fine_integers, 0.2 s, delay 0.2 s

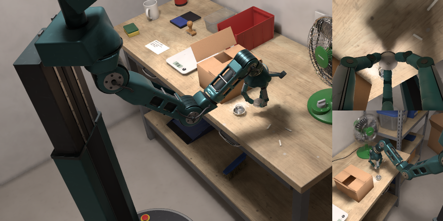R 502 308 71, 1 0 -100, -46 -89 0, 32, tips 0 -24 152, 22 12 152, -22 12 152. Camera 593 -963 1145, -27 72 -64, 96 21 -17
50151,30816,7082,-30511,7346,-109,3241,0,-2360,15186,2164,1249,15190,-2159,1247,15175

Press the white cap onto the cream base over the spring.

44522,31095,6712,-31212,3988,-39,1769,0,-1199,14691,658,403,14477,-771,454,14579
